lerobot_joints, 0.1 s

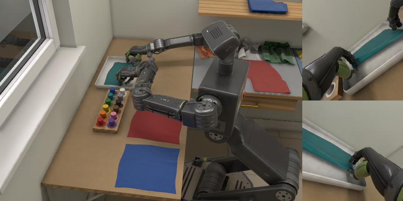R joints 78 62 -86 90 -136 30 -131, 644 -341 35, 41 6 -91, 91 6 41, 22, tips 16 28 124, 24 65 126, 6 66 125, -10 40 66, -21 39 59. L joints 81 -8 -91 70 21 -80 90, 599 -142 32, 39 -1 -92, -92 -6 -39, 22, tips 15 -28 124, 24 -65 126, 6 -66 126, -10 -40 65, -21 -39 59. Torso joints 221. Base. Camera -163 1258 1141, 31 -72 -62, -92 -38 -1
{"right_j1.pos": 77.8, "right_j2.pos": 62.1, "right_j3.pos": -85.7, "right_j4.pos": 89.7, "right_j5.pos": -136.4, "right_j6.pos": 30.2, "right_j7.pos": -130.6, "right_grip.pos": 23, "right_thumb_x.pos": 15.5, "right_thumb_y.pos": 28.2, "right_thumb_z.pos": 124.3, "right_index_x.pos": 23.9, "right_index_y.pos": 65.3, "right_index_z.pos": 125.6, "right_middle_x.pos": 6.2, "right_middle_y.pos": 65.5, "right_middle_z.pos": 125.0, "right_ring_x.pos": -9.8, "right_ring_y.pos": 40.2, "right_ring_z.pos": 65.5, "right_little_x.pos": -21.3, "right_little_y.pos": 39.1, "right_little_z.pos": 59.2, "left_j1.pos": 80.8, "left_j2.pos": -8.5, "left_j3.pos": -91.1, "left_j4.pos": 69.8, "left_j5.pos": 21.1, "left_j6.pos": -80.4, "left_j7.pos": 90.0, "left_grip.pos": 23, "left_thumb_x.pos": 15.2, "left_thumb_y.pos": -27.9, "left_thumb_z.pos": 124.4, "left_index_x.pos": 23.8, "left_index_y.pos": -64.7, "left_index_z.pos": 125.7, "left_middle_x.pos": 6.2, "left_middle_y.pos": -65.7, "left_middle_z.pos": 125.7, "left_ring_x.pos": -9.9, "left_ring_y.pos": -39.9, "left_ring_z.pos": 65.5, "left_little_x.pos": -21.1, "left_little_y.pos": -39.5, "left_little_z.pos": 59.4, "t1.pos": 220.9, "forward.pos": 0.0, "left.pos": 0.0, "turn_left.pos": 0.0}

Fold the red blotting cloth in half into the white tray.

{"right_j1.pos": 77.9, "right_j2.pos": 62.1, "right_j3.pos": -85.7, "right_j4.pos": 89.7, "right_j5.pos": -136.3, "right_j6.pos": 30.3, "right_j7.pos": -130.8, "right_grip.pos": 27, "right_thumb_x.pos": 15.5, "right_thumb_y.pos": 25.1, "right_thumb_z.pos": 124.3, "right_index_x.pos": 23.9, "right_index_y.pos": 68.4, "right_index_z.pos": 125.6, "right_middle_x.pos": 6.2, "right_middle_y.pos": 68.6, "right_middle_z.pos": 125.0, "right_ring_x.pos": -9.8, "right_ring_y.pos": 40.2, "right_ring_z.pos": 65.7, "right_little_x.pos": -20.5, "right_little_y.pos": 39.4, "right_little_z.pos": 58.6, "left_j1.pos": 80.9, "left_j2.pos": -8.5, "left_j3.pos": -91.0, "left_j4.pos": 69.9, "left_j5.pos": 21.2, "left_j6.pos": -80.5, "left_j7.pos": 90.0, "left_grip.pos": 26, "left_thumb_x.pos": 15.2, "left_thumb_y.pos": -25.5, "left_thumb_z.pos": 124.4, "left_index_x.pos": 23.8, "left_index_y.pos": -68.0, "left_index_z.pos": 125.8, "left_middle_x.pos": 6.2, "left_middle_y.pos": -68.1, "left_middle_z.pos": 125.7, "left_ring_x.pos": -9.9, "left_ring_y.pos": -40.0, "left_ring_z.pos": 66.1, "left_little_x.pos": -20.8, "left_little_y.pos": -39.5, "left_little_z.pos": 59.5, "t1.pos": 220.9, "forward.pos": -0.1, "left.pos": 0.1, "turn_left.pos": 0.0}
